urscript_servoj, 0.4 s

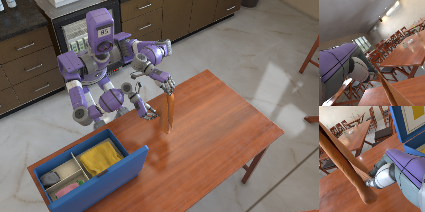R joints 110 22 -66 112 27 -89 135, 613 51 192, 46 67 -58, 78 -62 -10, 0, tips 15 39 125, 22 50 126, 3 47 126, -13 47 122. L joints 150 24 -81 91 39 -97 74, 662 94 397, 55 20 -81, -76 -27 -59, 0, tips 15 -41 125, 22 -49 125, 4 -47 125, -13 -47 122. Torso joints 264. Base. Camera 1401 -590 1486, -49 41 -77, 61 79 3
servoj([1.9224, 0.3857, -1.1468, 1.9575, 0.4710, -1.5568, 2.3542]) # right
rq_move(255) # right
set_thumb([0.015, 0.039, 0.125]) # right
set_index([0.022, 0.050, 0.126]) # right
set_middle([0.003, 0.047, 0.126]) # right
set_ring([-0.013, 0.047, 0.122]) # right
servoj([2.6261, 0.4142, -1.4165, 1.5876, 0.6842, -1.6962, 1.2893]) # left
rq_move(255) # left
set_thumb([0.015, -0.041, 0.125]) # left
set_index([0.022, -0.049, 0.125]) # left
set_middle([0.004, -0.047, 0.125]) # left
set_ring([-0.013, -0.047, 0.122]) # left
set_torso([0.264])
set_base([0.000, 0.000, 0.0000])

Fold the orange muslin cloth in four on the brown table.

servoj([1.9621, 0.4498, -1.1563, 1.9722, 0.5358, -1.5270, 2.2545]) # right
set_thumb([0.016, 0.054, 0.120]) # right
set_index([0.021, 0.041, 0.123]) # right
set_middle([0.004, 0.043, 0.124]) # right
set_ring([-0.013, 0.048, 0.122]) # right
servoj([2.6188, 0.4429, -1.3935, 1.5952, 0.7194, -1.6596, 1.2486]) # left
set_thumb([0.016, -0.055, 0.120]) # left
set_index([0.020, -0.041, 0.122]) # left
set_middle([0.005, -0.044, 0.124]) # left
set_ring([-0.013, -0.048, 0.122]) # left
set_base([0.000, 0.000, 0.0001])
